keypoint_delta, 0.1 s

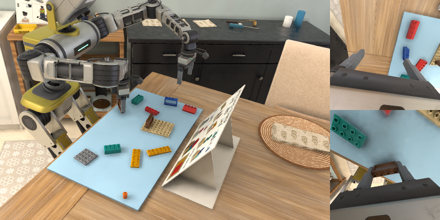R -141 796 1135, 0 100 0, 36 0 -93, 63. L 156 706 1289, 0 100 0, -48 0 -88, 110. Base. Camera 835, 5 58 81, 100 -8 0

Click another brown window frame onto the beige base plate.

R516477491507500492492500508 L500500500 B500500500
